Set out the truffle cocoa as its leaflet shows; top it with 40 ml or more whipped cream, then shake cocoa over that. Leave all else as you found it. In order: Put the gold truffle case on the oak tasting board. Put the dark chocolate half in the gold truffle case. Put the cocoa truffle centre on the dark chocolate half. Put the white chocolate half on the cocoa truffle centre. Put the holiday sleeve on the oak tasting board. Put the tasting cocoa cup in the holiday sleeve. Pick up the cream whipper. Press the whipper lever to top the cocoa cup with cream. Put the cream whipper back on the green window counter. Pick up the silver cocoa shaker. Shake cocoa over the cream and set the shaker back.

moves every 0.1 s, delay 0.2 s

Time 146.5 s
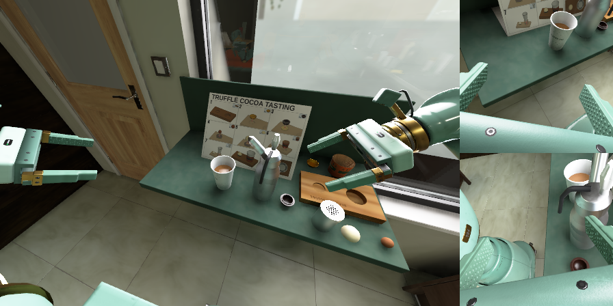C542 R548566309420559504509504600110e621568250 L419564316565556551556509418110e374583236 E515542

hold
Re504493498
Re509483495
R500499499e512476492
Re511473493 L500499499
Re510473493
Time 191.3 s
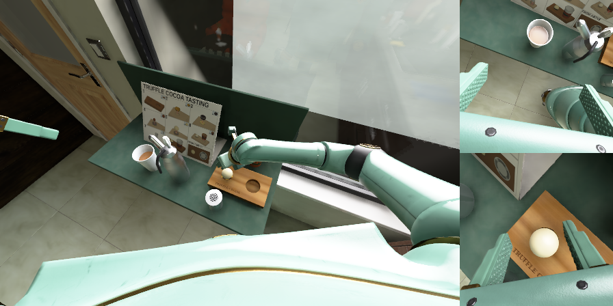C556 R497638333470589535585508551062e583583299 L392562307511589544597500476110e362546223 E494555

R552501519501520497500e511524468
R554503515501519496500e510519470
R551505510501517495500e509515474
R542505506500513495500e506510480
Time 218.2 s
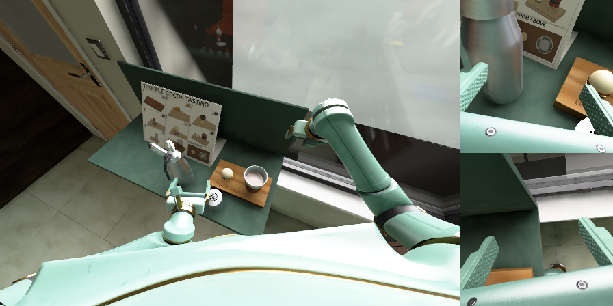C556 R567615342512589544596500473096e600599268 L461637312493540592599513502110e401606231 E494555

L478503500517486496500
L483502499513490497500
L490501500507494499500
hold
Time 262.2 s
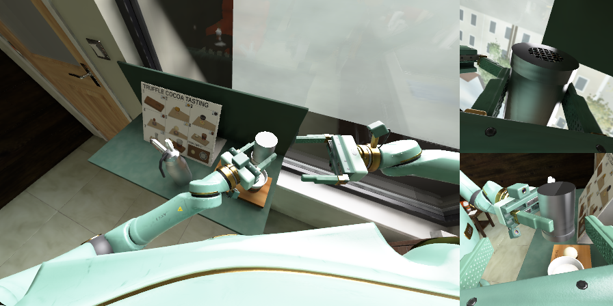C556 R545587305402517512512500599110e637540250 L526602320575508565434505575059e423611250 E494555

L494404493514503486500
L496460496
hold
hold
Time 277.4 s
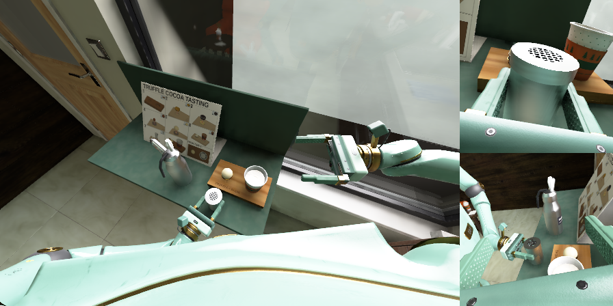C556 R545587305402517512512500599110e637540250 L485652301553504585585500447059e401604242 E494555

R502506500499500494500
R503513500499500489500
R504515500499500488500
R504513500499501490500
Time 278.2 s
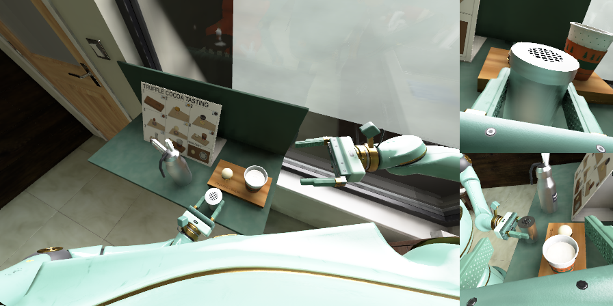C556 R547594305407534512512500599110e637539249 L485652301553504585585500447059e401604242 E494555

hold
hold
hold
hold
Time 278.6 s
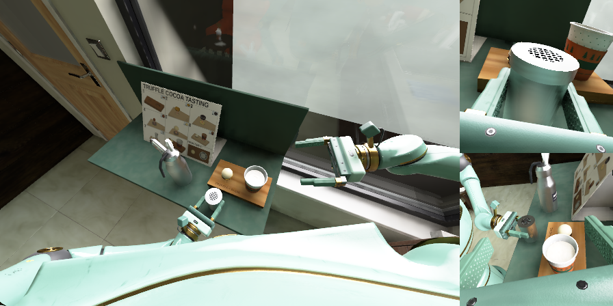C556 R547594305407534512512500599110e637539249 L485652301553504585585500447059e401604242 E494555

hold
hold
hold
hold
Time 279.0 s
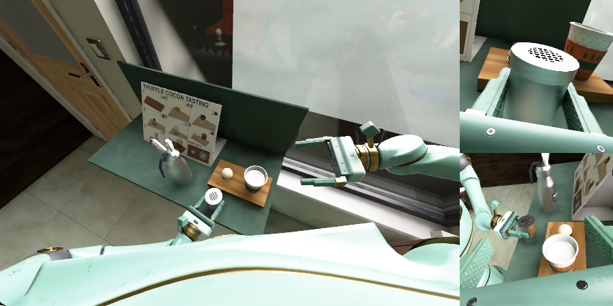C556 R547594305407534512512500599110e637539249 L485652301553504585585500447059e401604242 E494555

hold
hold
hold
hold
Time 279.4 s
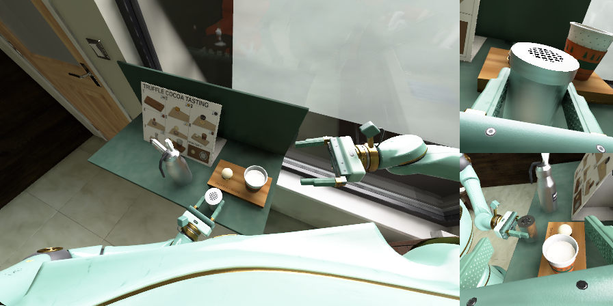C556 R547594305407534512512500599110e637539249 L485652301553504585585500447059e401604242 E494555

hold
hold
hold
hold
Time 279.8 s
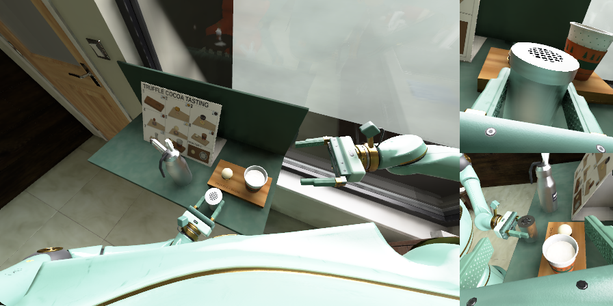C556 R547594305407534512512500599110e637539249 L485652301553504585585500447059e401604242 E494555

hold
hold
hold
hold
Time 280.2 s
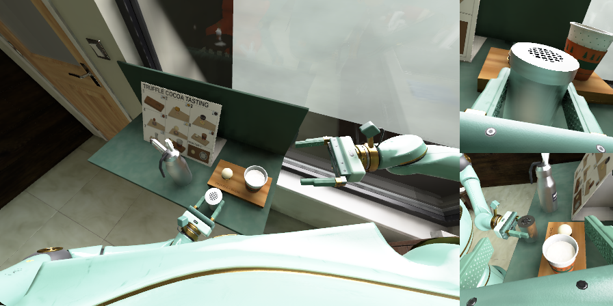C556 R547594305407534512512500599110e637539249 L485652301553504585585500447059e401604242 E494555

hold
hold
hold
hold
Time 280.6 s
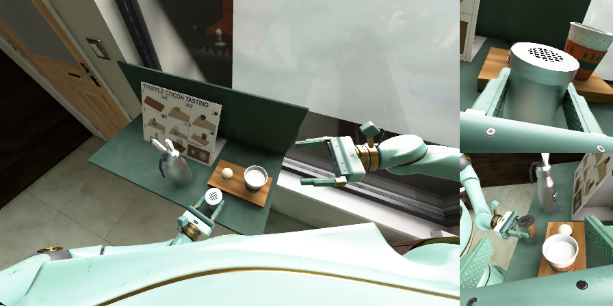C556 R547594305407534512512500599110e637539249 L485652301553504585585500447059e401604242 E494555

hold
hold
hold
hold
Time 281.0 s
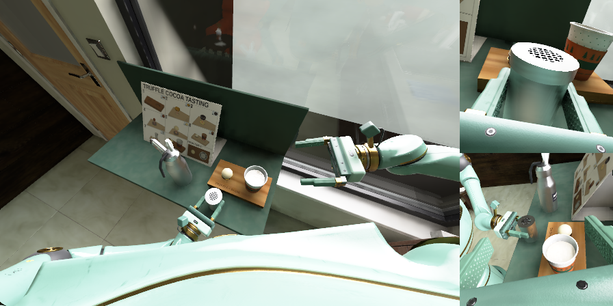C556 R547594305407534512512500599110e637539249 L485652301553504585585500447059e401604242 E494555

hold
hold
hold
hold
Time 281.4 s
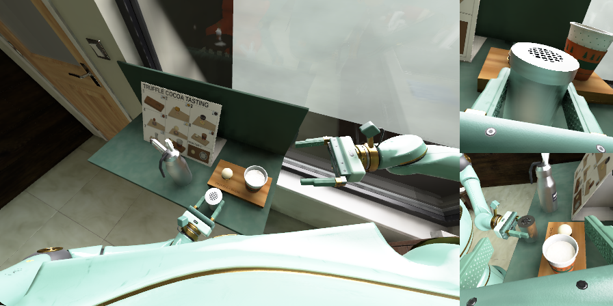C556 R547594305407534512512500599110e637539249 L485652301553504585585500447059e401604242 E494555

hold
hold
hold
hold
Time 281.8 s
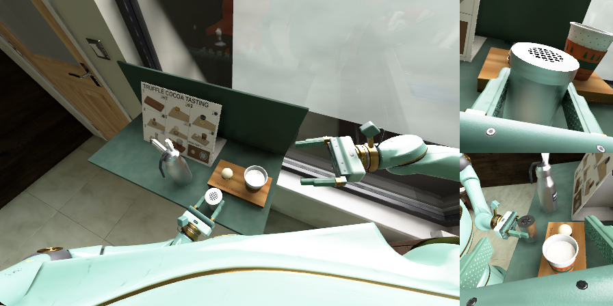C556 R547594305407534512512500599110e637539249 L485652301553504585585500447059e401604242 E494555

L502487501
L505473503
L512463507498500496500
L519460510495501491500
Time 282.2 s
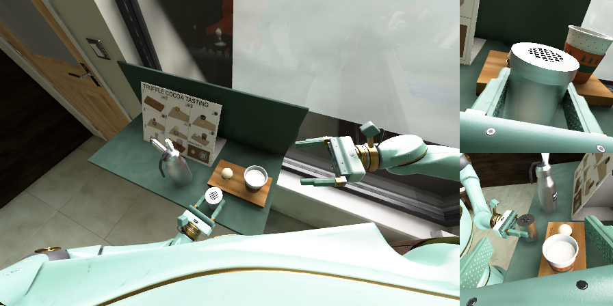C556 R547594305407534512512500599110e637539249 L485648302553504585585500447059e400604242 E494555

L522461512490501483500
L521465511485502476500
L517472508483502472500e503499508
L513478505482502472500
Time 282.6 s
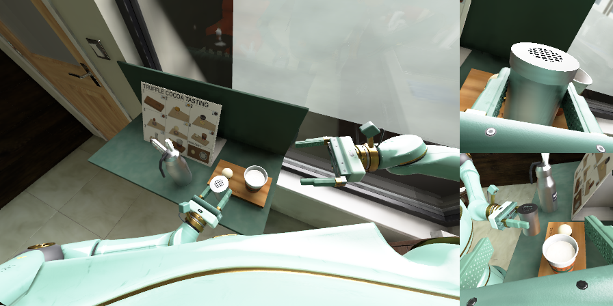C556 R547594305407534512512500599110e637539249 L494631307555504583581473448059e399602245 E494555

L511481505481502473500
L511481505481502473500
L510483505481502473500
L510483504481503473500
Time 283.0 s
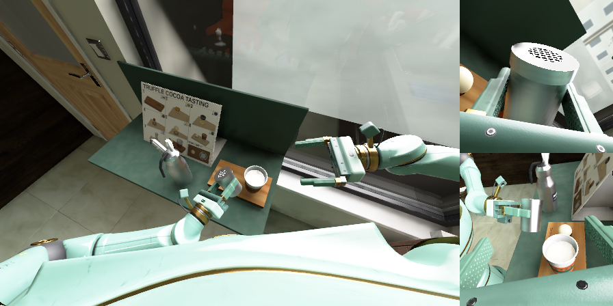C556 R547594305407534512512500599110e637539249 L499624309558503581563435457059e400602247 E494555

L510483504480503474500
L510483504480503474500
L510483505480503474500
L511482505480503474500e507504502
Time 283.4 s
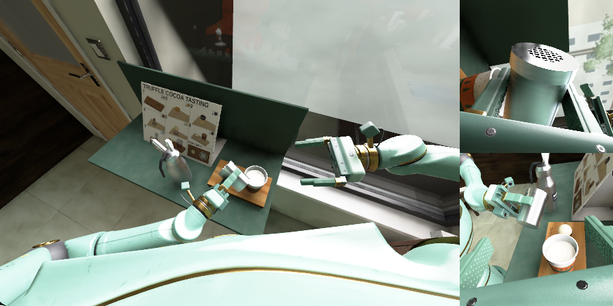C556 R547594305407534512512500599110e637539249 L504616311563502578525405482059e402604246 E494555

L511482505479503475500
L511482505479503475500
L510482504478503475500
L510482504478503476500
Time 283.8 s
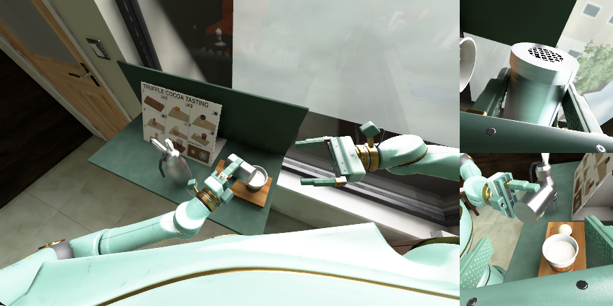C556 R547594305407534512512500599110e637539249 L509608313566500575486402512059e405606246 E494555

L510481505478503476500
L511482505478503476500
L511483505478503477500
L510483504477504477500e509502506
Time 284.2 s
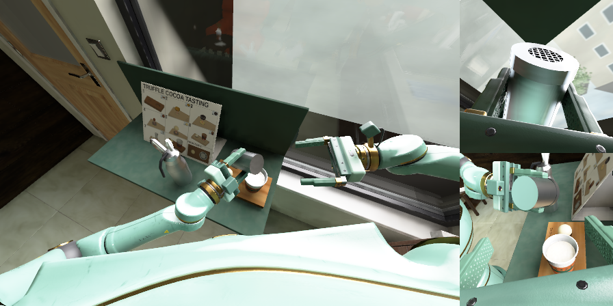C556 R547594305407534512512500599110e637539249 L513602315569500572458418539059e408607246 E494555

L509483504477504477500e509501507
L510483504477504477500e511502506
L510483505477504477500e512502506
L510482504476504477500
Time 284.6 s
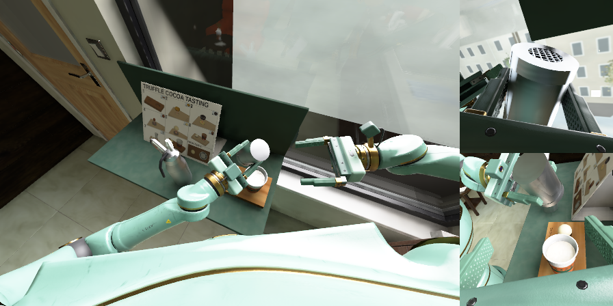C556 R547594305407534512512500599110e637539249 L517595317572499569438454564059e413608248 E494555

L510482504476504478500
L510482504476504479500
L509485504480503482500
L507489503485502486500
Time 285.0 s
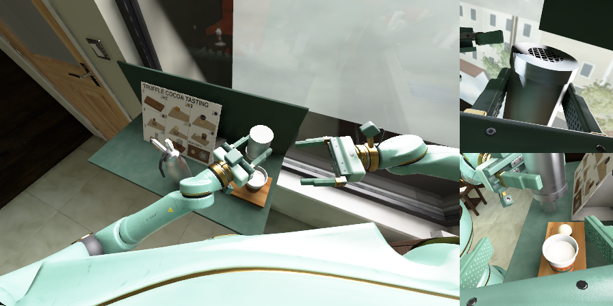C556 R547594305407534512512500599110e637539249 L522587319576498565435508576059e420610251 E494555

L504494501491502492500
hold
hold
hold
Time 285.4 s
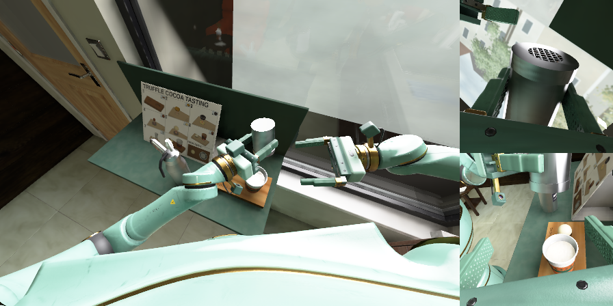C556 R547594305407534512512500599110e637539249 L524584320577497563440528575059e423610252 E494555

L500499500
hold
hold
hold
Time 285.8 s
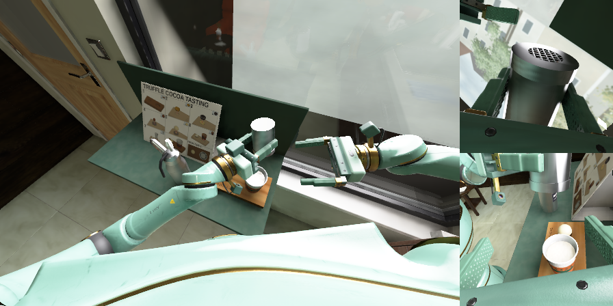C556 R547594305407534512512500599110e637539249 L524584320577497563440527575059e422610252 E494555

hold
hold
hold
hold
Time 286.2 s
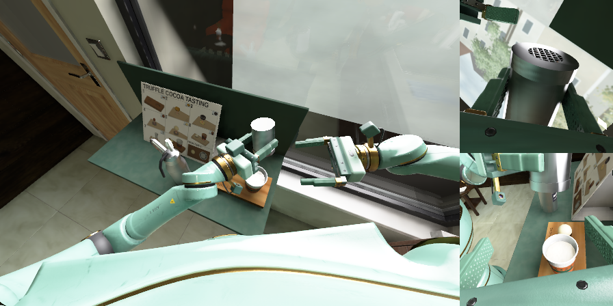C556 R547594305407534512512500599110e637539249 L524584320577497563440527575059e422610252 E494555

hold
hold
hold
hold
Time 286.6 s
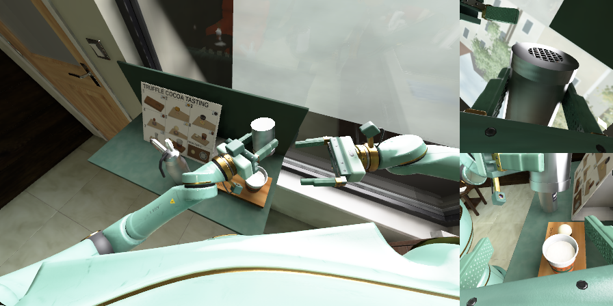C556 R547594305407534512512500599110e637539249 L524584320577497563440527575059e423610252 E494555

hold
hold
hold
hold
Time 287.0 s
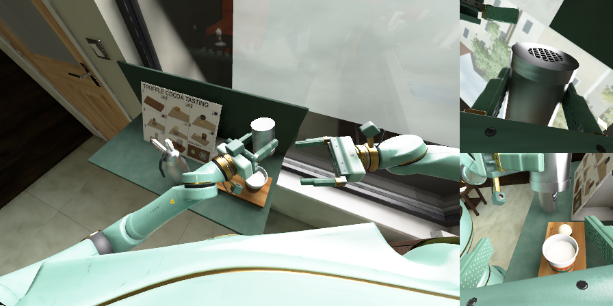C556 R547594305407534512512500599110e637539249 L524584320577497563440527575059e423610252 E494555

hold
hold
hold
hold
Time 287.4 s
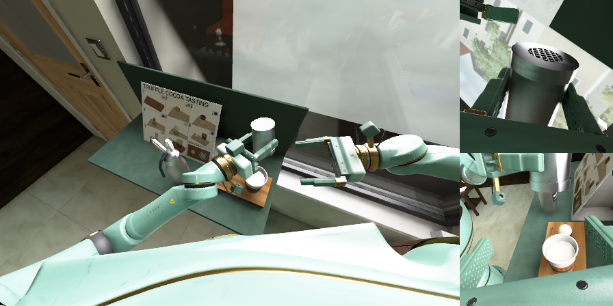C556 R547594305407534512512500599110e637539249 L524584320577497563440527575059e422610252 E494555

hold
hold
hold
hold
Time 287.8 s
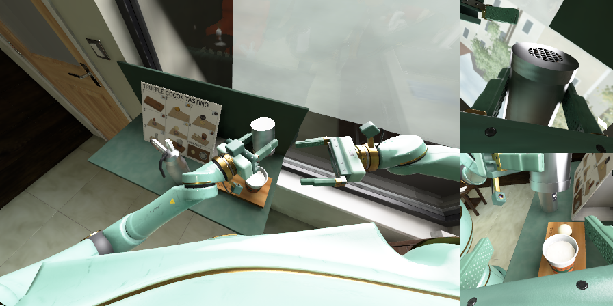C556 R547594305407534512512500599110e637539249 L524584320577497563440527575059e422610252 E494555

hold
hold
hold
hold
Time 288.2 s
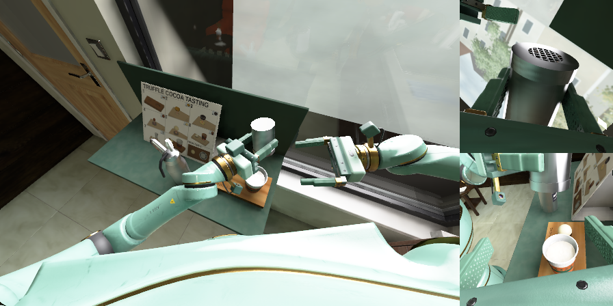C556 R547594305407534512512500599110e637539249 L524584320577497563440527575059e422610252 E494555

hold
hold
hold
hold
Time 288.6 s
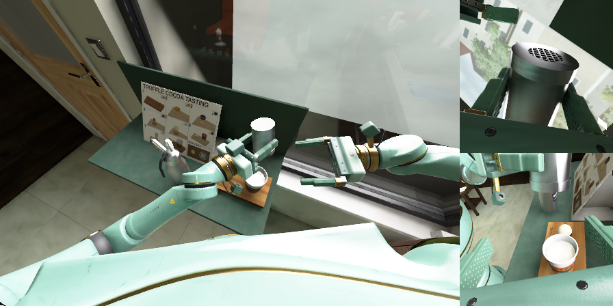C556 R547594305407534512512500599110e637539249 L524584320577497563440527575059e422610252 E494555

hold
hold
hold
hold
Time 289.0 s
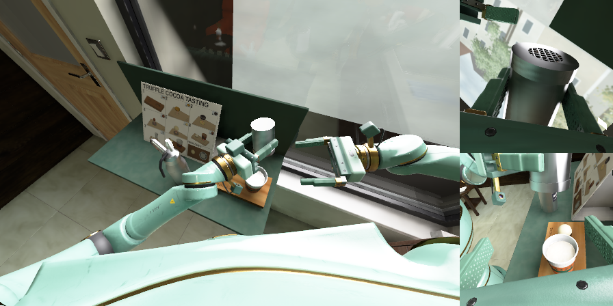C556 R547594305407534512512500599110e637539249 L524584320577497563440527575059e422610252 E494555

hold
L503572501499497511500
L505621501501495519500
L501532494511498504500
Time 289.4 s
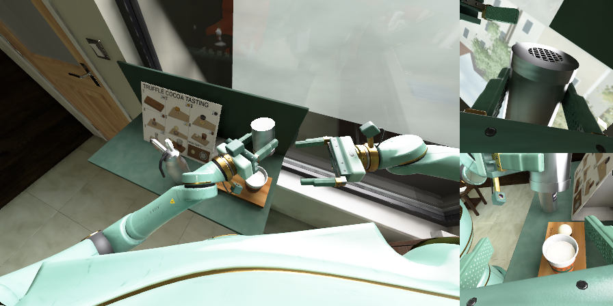C556 R547594305407534512512500599110e637539249 L524585321577497564439526575059e423610252 E494555

R500499499 L495419491517501487500e499499501
L498479497503500498500e496498504
L504579504488498513500
L501524501498500503500
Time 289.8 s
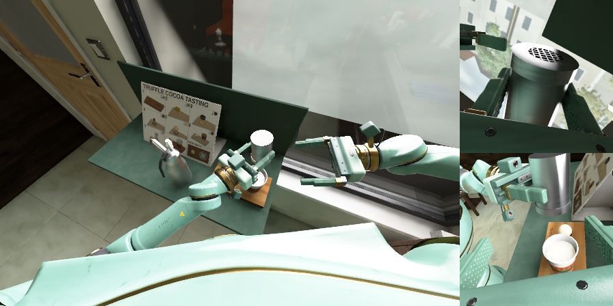C556 R547594305407534512512500599110e637539249 L524590319575490565436515576059e425613243 E494555

L495422495512502487500
L498478497502500498500
L504580503488498513500
L501524501497500503500e500501497
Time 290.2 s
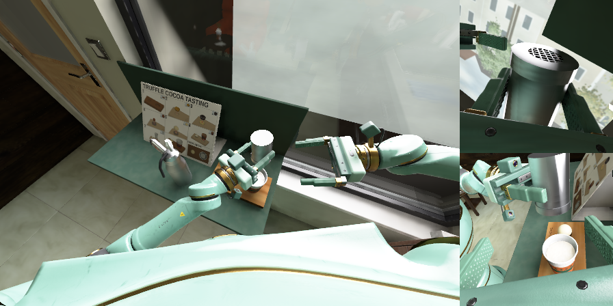C556 R547594305407534512512500599110e637539249 L524590319575490565436514576059e425613243 E494555

L495422496511502488500e495496511
L499477498502500498500e495497507
L504580503488498513500e504502494
L501523500498500503500e501502495
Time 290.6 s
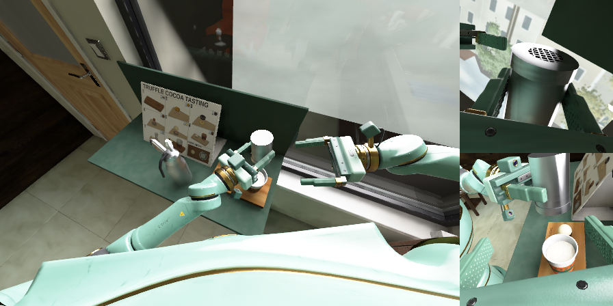C556 R547594305407534512512500599110e637539249 L525596320575495566435514575059e425613244 E494555

L495422495512502487500e496498508
L498478498502501497500e496498505
L503579503488498513500e504502494
L501523501497499503500e502501495
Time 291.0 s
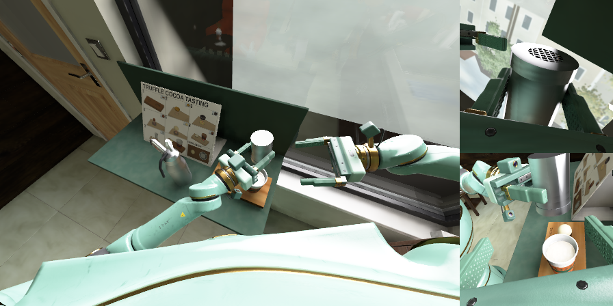C556 R547594305407534512512500599110e637539249 L524591319575490565436514576059e425613243 E494555

L496420495511502488500e497497509
L499479498502501498500e496498505
L504580503488498513500
L501524501497500503500
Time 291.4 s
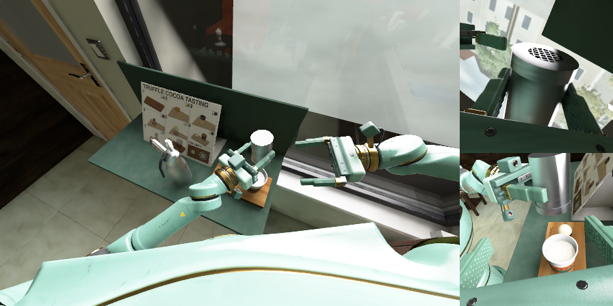C556 R547594305407534512512500599110e637539249 L525596320575494566435514575059e425613244 E494555

L495421495511502488500
L498478497502501498500
L504579503488498513500
L501524501497500503500
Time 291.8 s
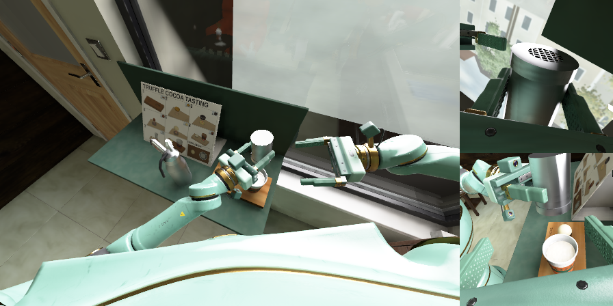C556 R547594305407534512512500599110e637539249 L524590319575490565436514576059e425613243 E494555

L495408494514502485500e495496513
L494402493514503485500e495495516
L496459496507501493500e500499506
Le501501499
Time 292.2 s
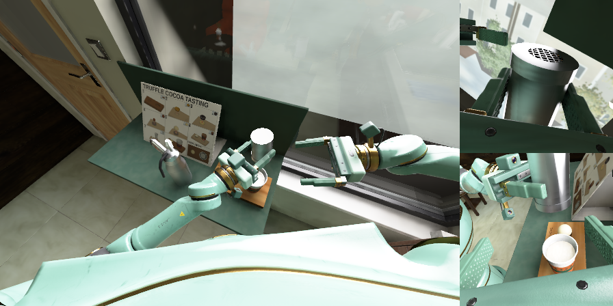C556 R547594305407534512512500599110e637539249 L524586319575486565437514576059e425613243 E494555

hold
hold
hold
hold
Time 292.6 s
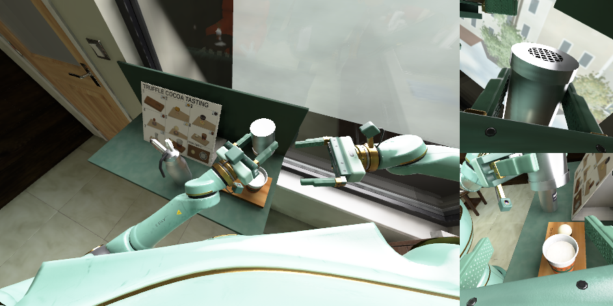C556 R547594305407534512512500599110e637539249 L524582319575482564437513577059e425613245 E494555

hold
L500499499
hold
hold
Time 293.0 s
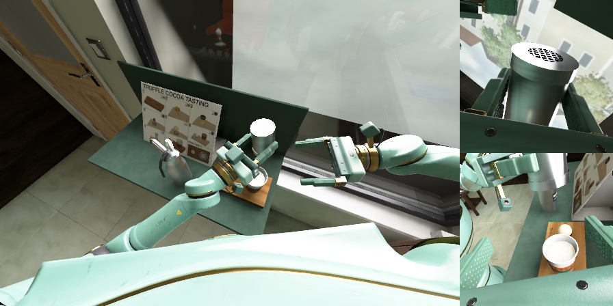C556 R547594305407534512512500599110e637539249 L524582318575482564437513577059e425613245 E494555

hold
hold
hold
hold
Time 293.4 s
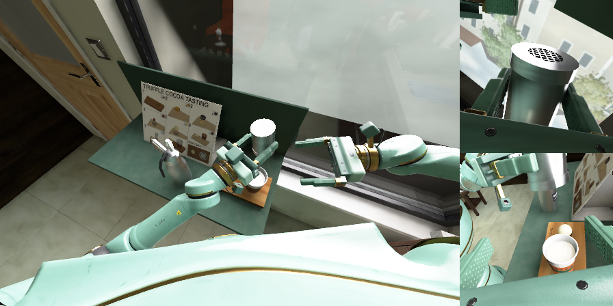C556 R547594305407534512512500599110e637539249 L524582318575482564437513577059e425613245 E494555

hold
hold
hold
hold
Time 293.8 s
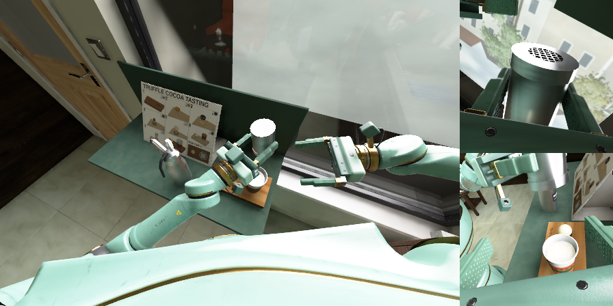C556 R547594305407534512512500599110e637539249 L524582318575482564437513577059e425613245 E494555

hold
hold
hold
hold
